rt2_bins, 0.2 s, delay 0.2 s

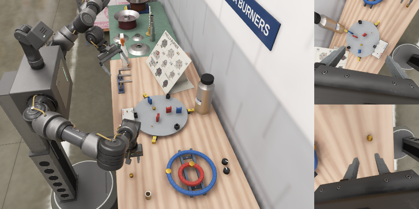R 435 -298 984, 0 0 -100, -100 1 0, 44. L 419 88 1328, 45 -22 -87, -88 -25 -40, 110. Base. Camera 459 -1024 2138, 11 70 -71, 99 -16 -1

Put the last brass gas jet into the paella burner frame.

0 127 126 126 128 128 159 154 128 128 128 128 128 128 0 128 128 128
